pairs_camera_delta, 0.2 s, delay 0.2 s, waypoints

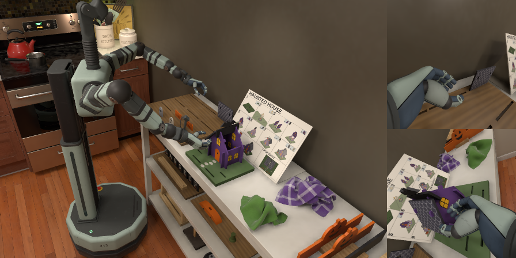R 61 38 1419, 64 -24 73, 55 81 -21, 29, tips 13 18 104, 18 60 105, 4 60 105, -10 63 102. L 51 -219 1857, 31 88 -36, -92 19 -33, 28, tips 13 -19 104, 18 -60 105, 3 -60 105, -10 -61 103. Base. Camera 943, 3 -84 -54

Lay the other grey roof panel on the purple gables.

R: position x=-49 y=+26 z=-17 rotation rx=-9.6 ry=-5.9 rz=-6.5 grip=-1 thumb thumb_x=+0 thumb_y=+1 thumb_z=+0 index index_x=+0 index_y=-1 index_z=+0 middle middle_x=+0 middle_y=+0 middle_z=+0 ring ring_x=+0 ring_y=-3 ring_z=+0 | L: position x=+81 y=+41 z=-43 rotation rx=-2.8 ry=-2.8 rz=-3.2 grip=+1 thumb thumb_x=+0 thumb_y=+0 thumb_z=+0 index index_x=+0 index_y=+0 index_z=+0 middle middle_x=+0 middle_y=-1 middle_z=+0 ring ring_x=+0 ring_y=+0 ring_z=+0 | base forward=+0 left=+0 turn_left=+0.0
